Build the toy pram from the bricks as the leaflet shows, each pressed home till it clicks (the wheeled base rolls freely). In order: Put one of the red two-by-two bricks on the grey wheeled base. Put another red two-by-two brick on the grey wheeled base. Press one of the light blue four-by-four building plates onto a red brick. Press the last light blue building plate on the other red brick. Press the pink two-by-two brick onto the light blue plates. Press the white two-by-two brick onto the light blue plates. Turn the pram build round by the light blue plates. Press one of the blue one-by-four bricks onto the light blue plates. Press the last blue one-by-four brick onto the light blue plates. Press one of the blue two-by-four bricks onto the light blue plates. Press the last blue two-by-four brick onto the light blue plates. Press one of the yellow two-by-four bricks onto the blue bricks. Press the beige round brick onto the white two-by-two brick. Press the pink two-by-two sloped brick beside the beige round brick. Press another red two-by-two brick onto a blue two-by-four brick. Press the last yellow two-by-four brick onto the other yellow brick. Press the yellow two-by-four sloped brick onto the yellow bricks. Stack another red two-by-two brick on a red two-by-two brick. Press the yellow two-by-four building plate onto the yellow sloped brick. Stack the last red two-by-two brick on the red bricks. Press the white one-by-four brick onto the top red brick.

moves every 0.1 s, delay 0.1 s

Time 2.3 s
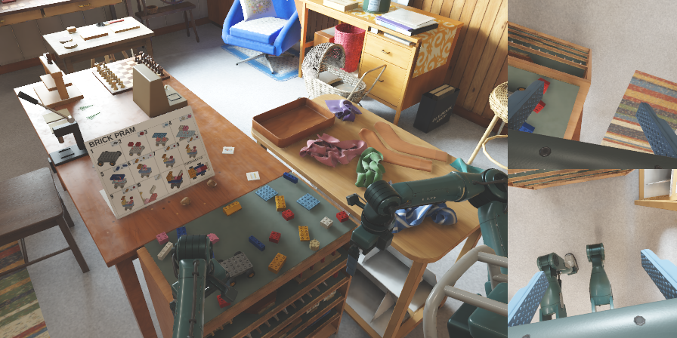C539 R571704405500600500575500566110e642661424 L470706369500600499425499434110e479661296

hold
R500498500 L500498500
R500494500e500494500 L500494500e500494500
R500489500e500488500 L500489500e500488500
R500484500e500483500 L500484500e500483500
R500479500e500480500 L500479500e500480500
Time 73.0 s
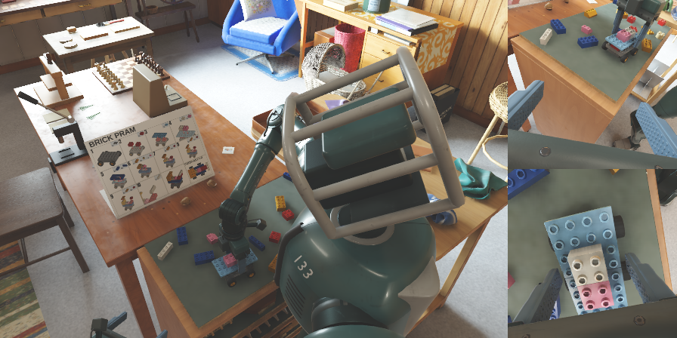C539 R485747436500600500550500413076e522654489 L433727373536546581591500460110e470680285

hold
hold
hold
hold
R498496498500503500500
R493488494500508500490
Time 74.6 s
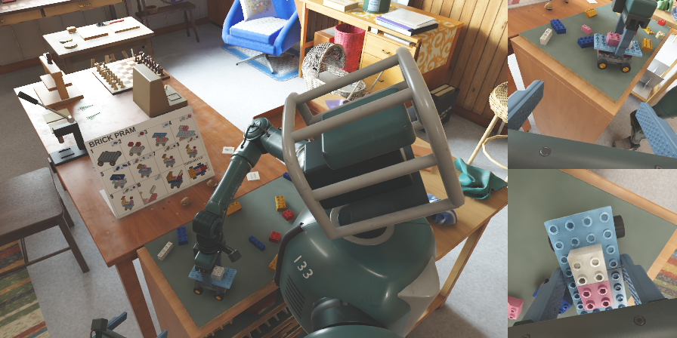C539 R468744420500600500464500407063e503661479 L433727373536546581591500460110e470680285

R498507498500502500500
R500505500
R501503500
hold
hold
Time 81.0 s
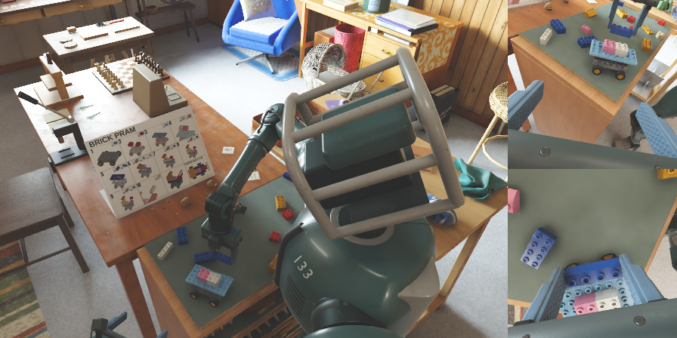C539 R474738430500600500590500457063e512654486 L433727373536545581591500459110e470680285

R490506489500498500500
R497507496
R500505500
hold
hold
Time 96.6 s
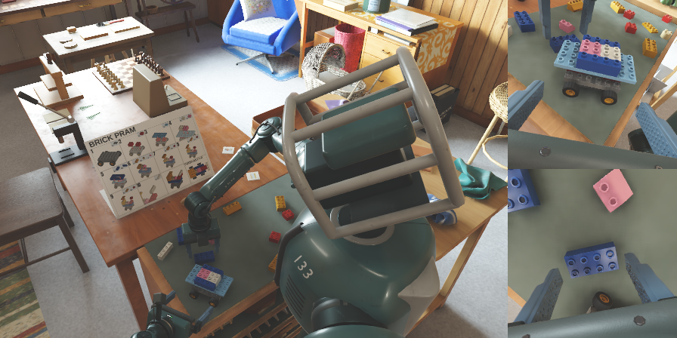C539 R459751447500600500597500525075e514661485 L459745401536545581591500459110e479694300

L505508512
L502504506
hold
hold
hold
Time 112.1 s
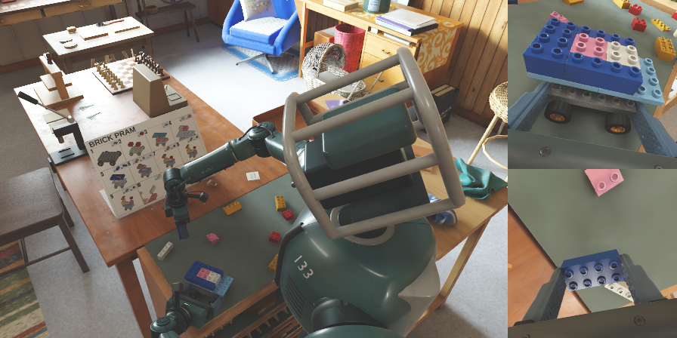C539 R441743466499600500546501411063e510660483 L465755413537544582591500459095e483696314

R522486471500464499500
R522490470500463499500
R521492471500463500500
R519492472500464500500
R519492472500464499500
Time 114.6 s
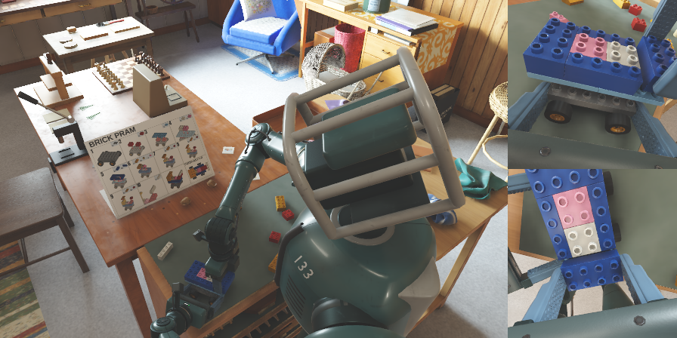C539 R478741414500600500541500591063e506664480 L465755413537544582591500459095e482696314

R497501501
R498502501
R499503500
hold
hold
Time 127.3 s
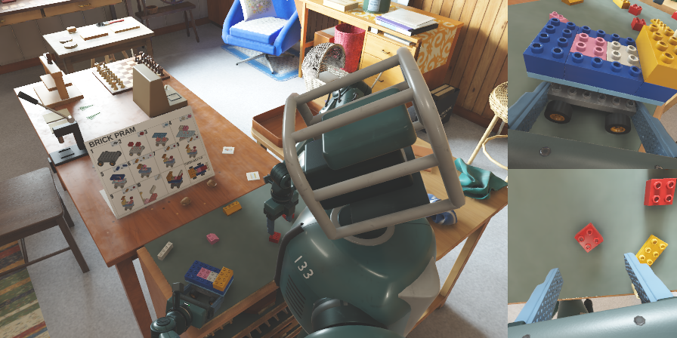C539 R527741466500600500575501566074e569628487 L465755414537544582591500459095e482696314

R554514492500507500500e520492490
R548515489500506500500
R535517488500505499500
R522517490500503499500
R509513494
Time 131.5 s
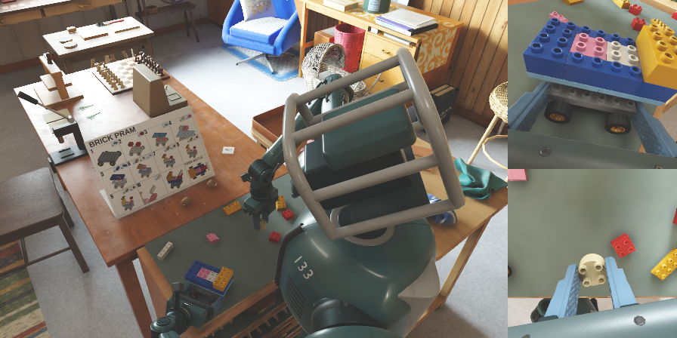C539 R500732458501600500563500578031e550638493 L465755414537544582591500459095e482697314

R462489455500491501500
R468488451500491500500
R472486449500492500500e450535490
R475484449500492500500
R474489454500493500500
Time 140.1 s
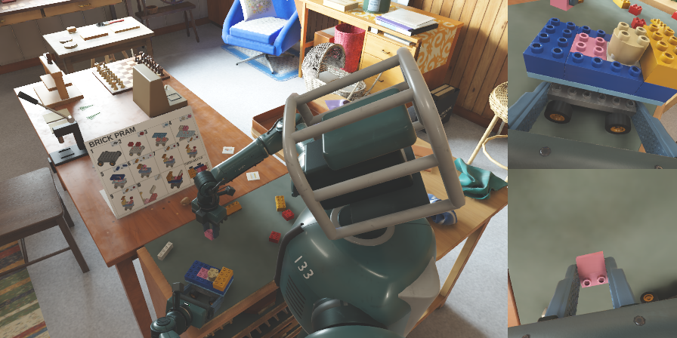C539 R464741459500600500591500459031e528660489 L465755414537544582591500459095e482696314

R498479474500461500500
R498481473500461500500
R498484472500461500500
R498486471500461500500
R498489470500461500500
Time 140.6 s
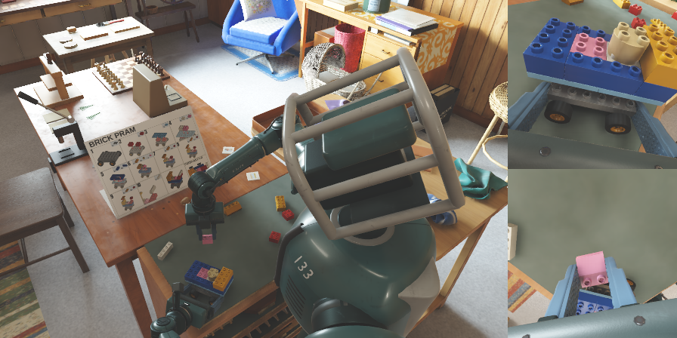C539 R463732446499600500597501524031e523661488 L465755414537544582591500459095e482696314

R498493468501461500500
R498497466501461500500
R498501464500461499500
R497506465500465499500
R497511468500471500500e478510486
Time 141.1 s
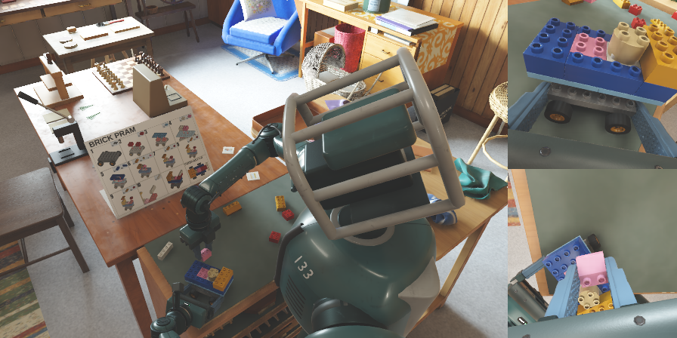C539 R462732427500600500557500582031e512667482 L465755414537544582591500459095e482697314

R498512477500480500500
R499510490499490500500
R500507498499498500500
hold
hold
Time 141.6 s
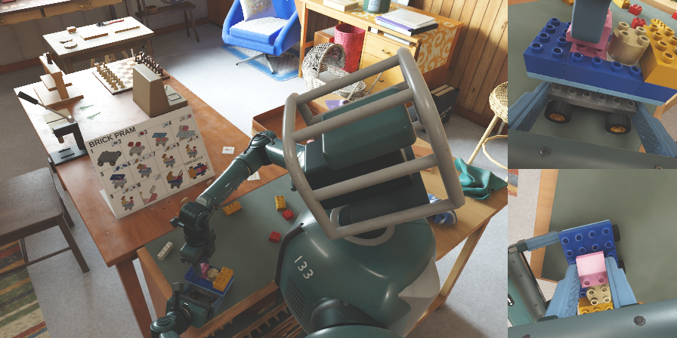C539 R462736421500600500541500591031e508669479 L465755414537544582591500459095e482696314

hold
R501501500
R502502500
R503503500500499500500
R502502499
R501502499
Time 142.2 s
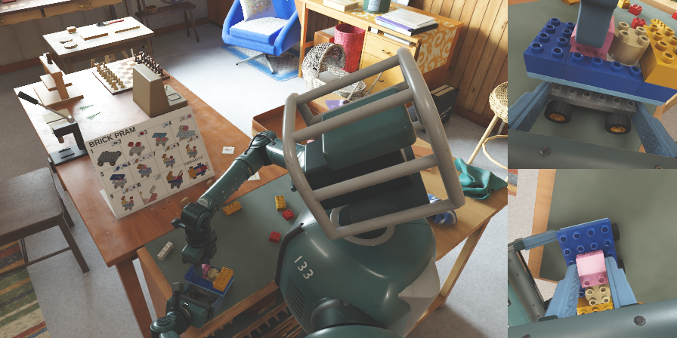C539 R463737421500600500540500592031e509669479 L465755414537544582591500459095e482696314

R500503500
hold
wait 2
R501505500
R502508500
R502510501
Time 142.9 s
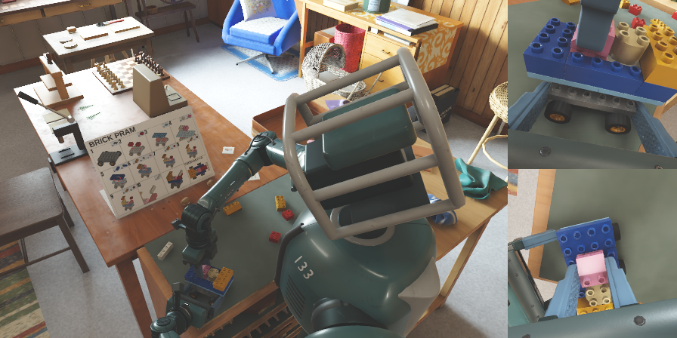C539 R463738421500600500540500591031e509670479 L465755413537544582591500459095e483696314

R502510501
hold
R501509501
R501505501
R500502501
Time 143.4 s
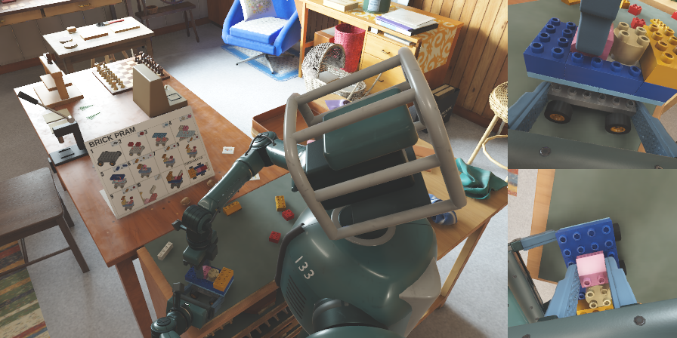C539 R463738421500600500540500592031e509670479 L465755413537544582591500459095e483697314

R500501501
hold
hold
R501501501500500500512
hold
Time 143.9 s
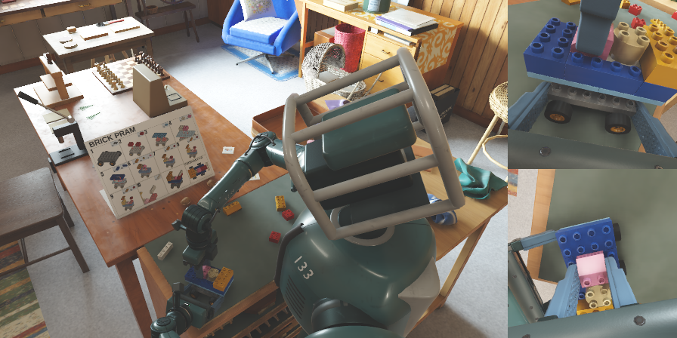C539 R463738421500600500540500592031e509670479 L465755414537544582591500459095e482697314

hold
hold
R499492500
R499479500
R506470506
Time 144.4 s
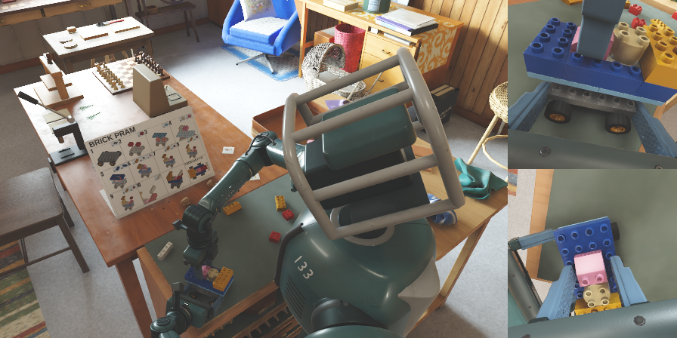C539 R463734421499600500540501591043e509668480 L465755414537544582591500459095e482696314

R518468516
R529479526
R537501533500499499500
R541516536
R542521537500499500500
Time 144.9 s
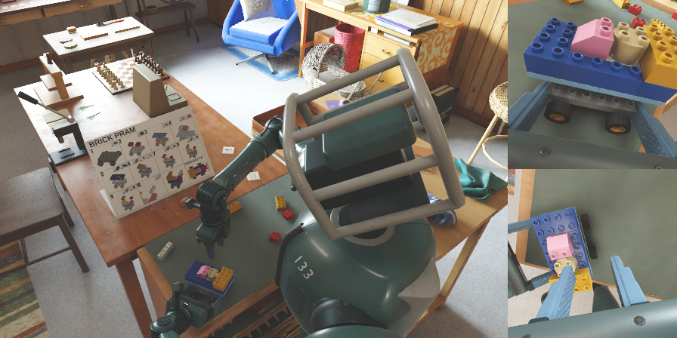C539 R477727433500600500540500592043e528656490 L465755414537544582591500459095e482696314

R541521537500499500500
R541521537500498500500
R541521537
R541521537
R540521536500499499500
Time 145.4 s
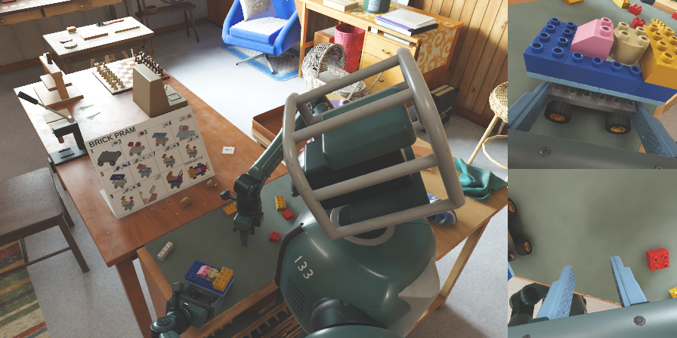C539 R502740455499600499538501593043e549639493 L465755414537544582591500459095e482696314

R538520534
R532519529
R524519522501500500500
R515517514
R506512506
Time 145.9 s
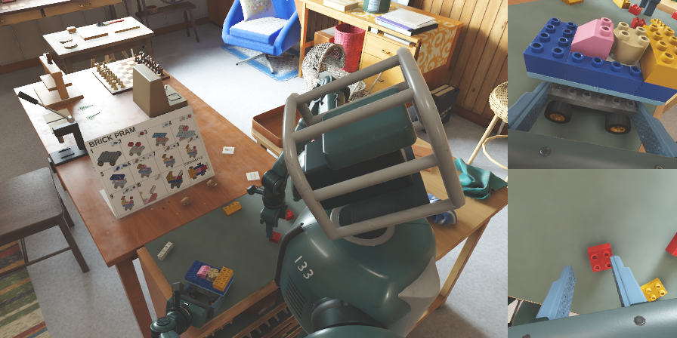C539 R517749469500600500537500593043e553633492 L465755414537544582591500459095e482696314

R501506501
R500502500500500500500
hold
hold
R498507499
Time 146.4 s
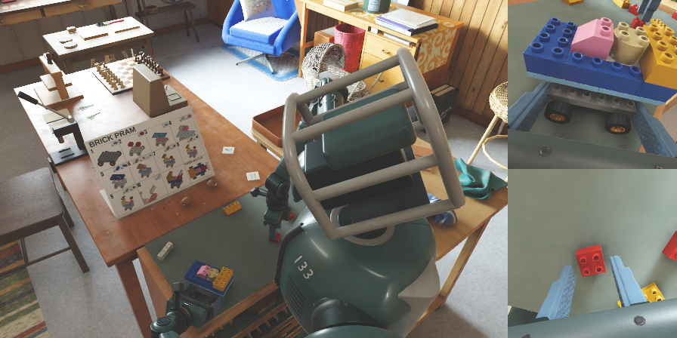C539 R517751469500600500536500593043e552634492 L465755414537544582591500459095e482696314

R498513499
R499514499
R500511500
hold
hold
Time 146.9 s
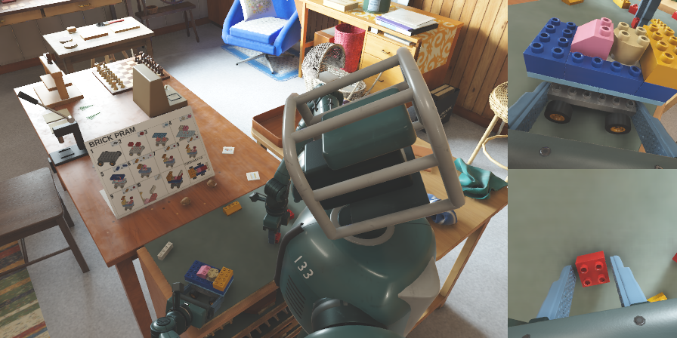C539 R517757469500600500537500593043e550639493 L465755414537544582591500459095e482696314

R499500500
hold
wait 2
R500500500500500500479
hold
hold
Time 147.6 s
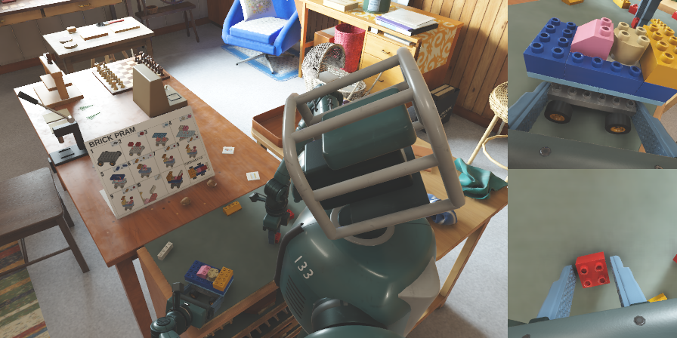C539 R517757469500600500537500593032e550639493 L465755414537544582591500459095e482696314

hold
hold
hold
R498493498
R494480496
R483471489
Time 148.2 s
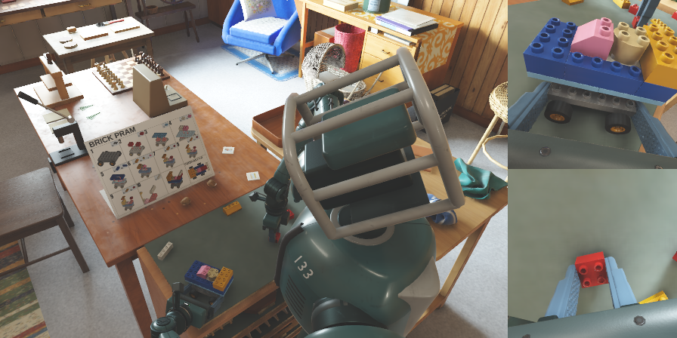C539 R516753468500600500537500593031e551636493 L465755414537544582591500459095e482696314

R469470478
R458473471500501500500
R454476468
R452477466500501500500
R452478466500501500500
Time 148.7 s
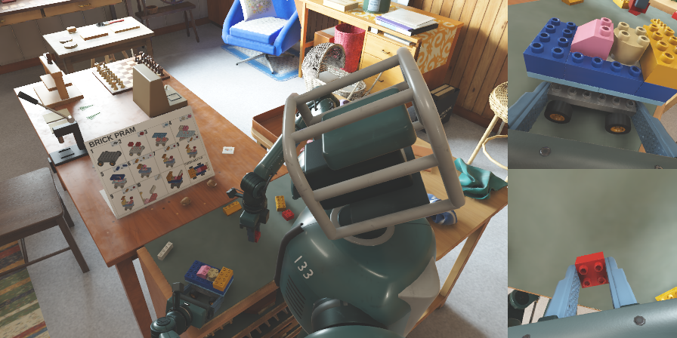C539 R494738453500600500538500593031e544644493 L465755414537544582591500459095e482696314

R452478466e460531495
R452478467500501500500
R452477467500502500500
R453479466
R454486468
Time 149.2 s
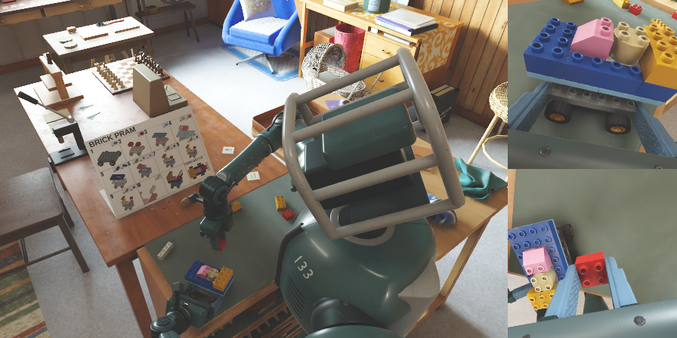C539 R468726434500600500540500592031e520660487 L465755414537544582591500459095e482696314

R457500470
R468515477499501500500
R484527489
R495527498500500501500
R500518500
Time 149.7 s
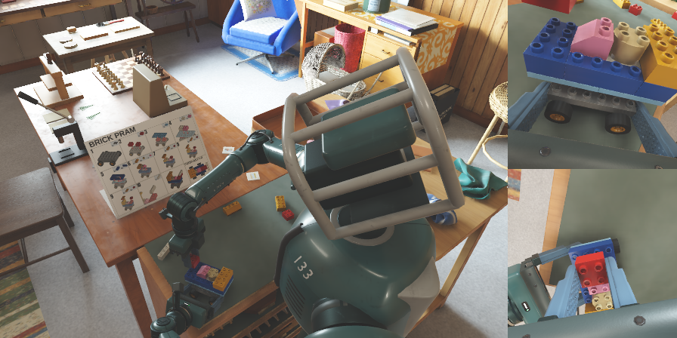C539 R455734424501600500541500591031e506669478 L465755414537544582591500459095e482696314

R500509500
R500504500
hold
hold
R501502500
R502503500500499500500
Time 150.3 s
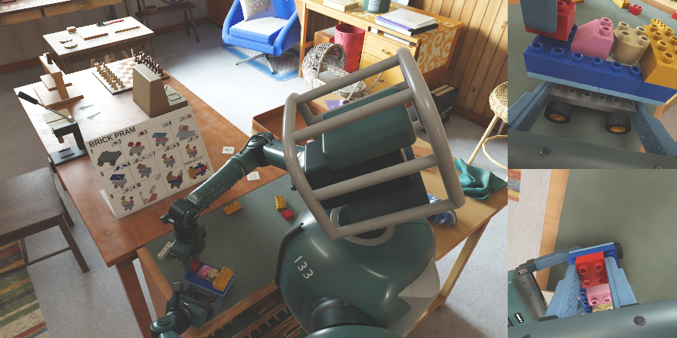C539 R455736424500600500541500591031e506669478 L465755414537544582591500459095e482696314

R502502500
R502501499
R501502499
R500503500
R500503500
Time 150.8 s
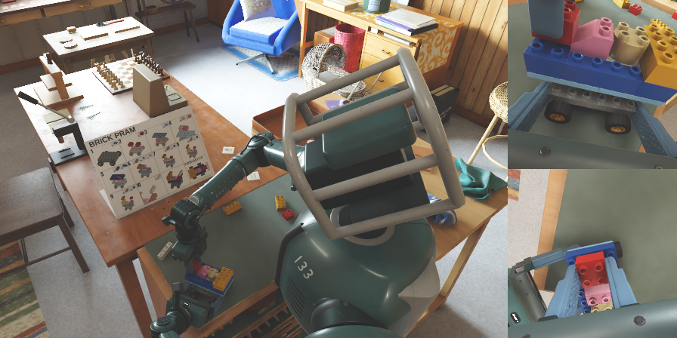C539 R455737424500600500540500592031e507670478 L465755414537544582591500459095e482696314

hold
hold
R501505500
R501508500
R502510500
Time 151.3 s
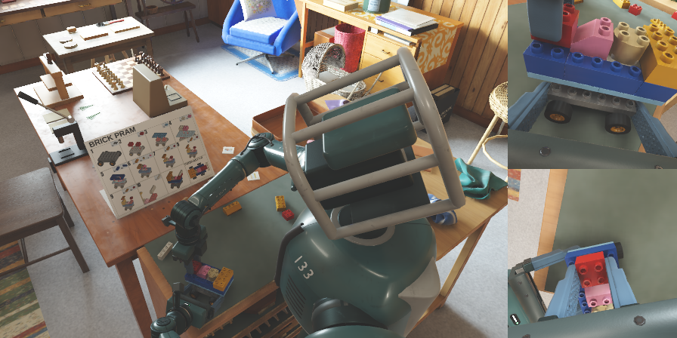C539 R456738424499600500540500592031e507670477 L465755413537544582591500459095e483696314

R502511501
hold
R502509501
R501506501
R500502501
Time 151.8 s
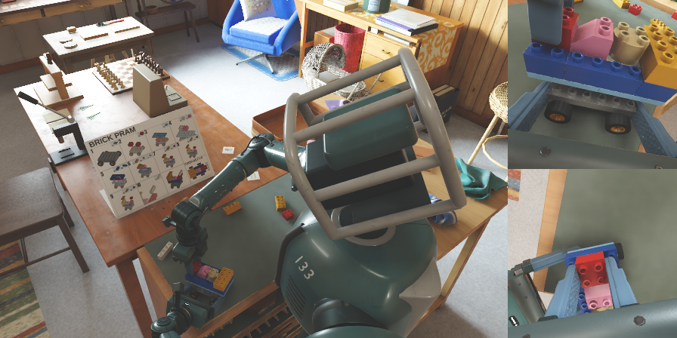C539 R456738424499600500540500592031e507670477 L465755413537544582591500459095e483696314

hold
hold
R501501500
hold
hold
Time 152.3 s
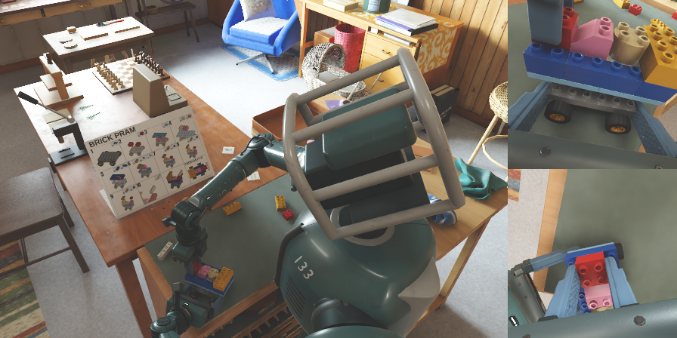C539 R455738424499600500540500592031e507670478 L465755414537544582591500459095e482697314

hold
R501501500500500499539
hold
hold
hold
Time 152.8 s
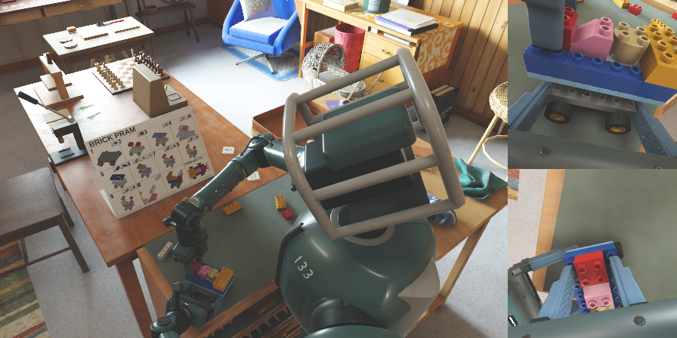C539 R456738424500600500540500592050e507670477 L465755414537544582591500459095e482696314

hold
hold
hold
hold
R499493501
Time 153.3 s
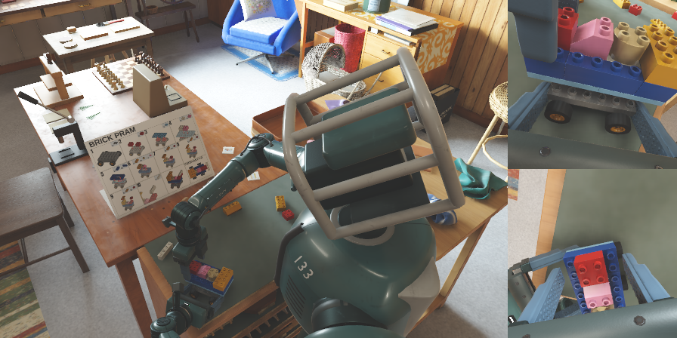C539 R456738424500600500540500592070e507670477 L465755414537544582591500459095e482696314

R500480501
R504468506500505500500
R511461514500514500500
R521467526500523500500
R530483538500529500500
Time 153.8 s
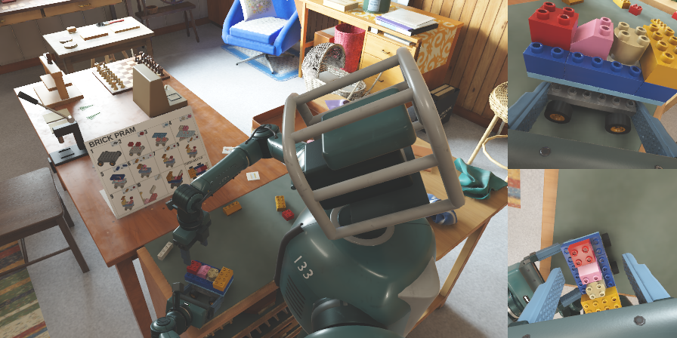C539 R462722432500600500561500579070e513662484 L465755414537544582591500459095e482696314

R535497544500533499500
R535502544499535499500
R533503542499536500500
R531505540500536500500
R531507539500536499500
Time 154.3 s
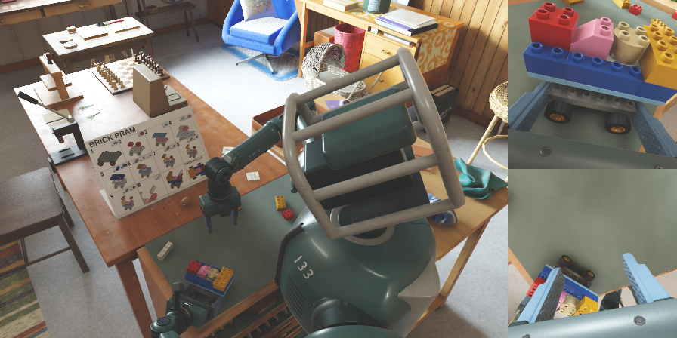C539 R479722453500600500595501530070e539647493 L465755414537544582591500459095e482696314

R530508538500536499500
R530510538500536500500
R529512537500536500500
R529513537500536500500e523480495
R529515537500535500500
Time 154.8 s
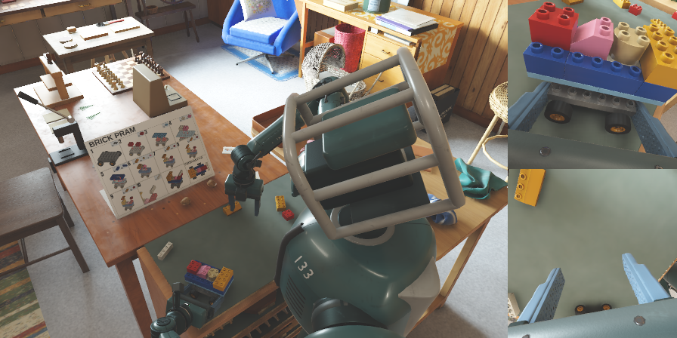C539 R497729476500600500590500456070e555632492 L465755414537544582591500459095e483696314

R529517536500535500500
R530519537500536499500
R530520539500536500500
R531522540500536500500
R531523539500534500500
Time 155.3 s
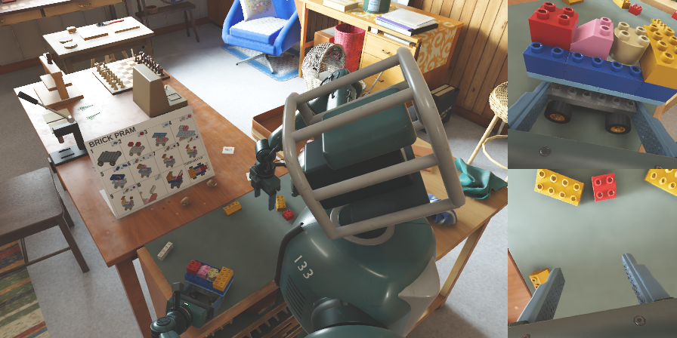C539 R512738495500600500548500412070e560626490 L465755414537544582591500459095e483696314

R530523537500530500500
R525522532500524500500
R519521525500518500500
R511517515500511500500
R505511506
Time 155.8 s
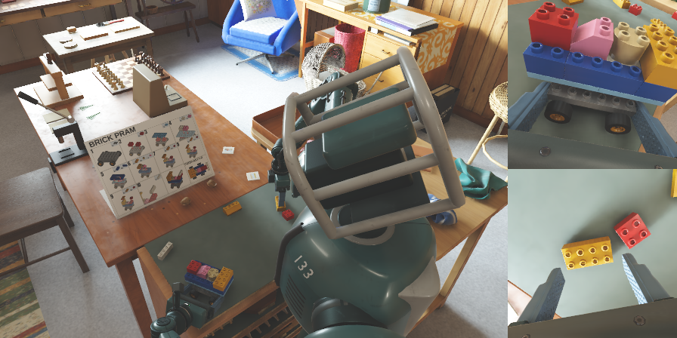C539 R524750510500600499508499400070e557630491 L465755414537544582591500459095e483696314

R501506501
hold
R500501500
hold
hold
R500507499
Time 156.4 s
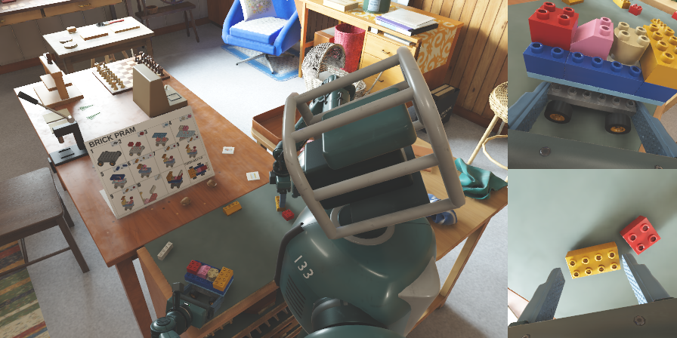C539 R524751510500600500508500400070e557631491 L465755414537544582591500459095e483696314

R500513499
R500514499
R500511500
R500506500
R500502501
